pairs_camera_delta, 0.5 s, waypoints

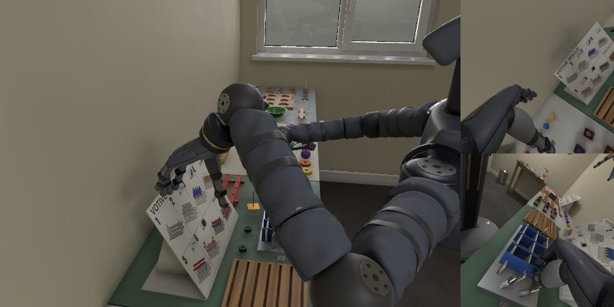R 182 156 1405, 1 95 31, -24 30 -92, 0, tips 15 38 125, 16 54 126, 7 43 70, -10 40 62, -22 40 57. L -63 77 771, 1 91 41, 85 21 -48, 96, tips 15 12 123, 21 -106 124, 4 -106 125, -13 -107 122, -28 -104 102. Base. Camera 813, -1 -91 -41

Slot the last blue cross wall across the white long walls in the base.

R: position x=+1 y=+3 z=+2 rotation rx=-0.3 ry=-0.1 rz=+0.3 thumb thumb_x=+1 thumb_y=+6 thumb_z=-2 index index_x=+1 index_y=-5 index_z=-2 middle middle_x=+0 middle_y=+0 middle_z=+0 ring ring_x=+0 ring_y=+0 ring_z=+0 little little_x=+0 little_y=+0 little_z=+0 | L: position x=+0 y=+1 z=+0
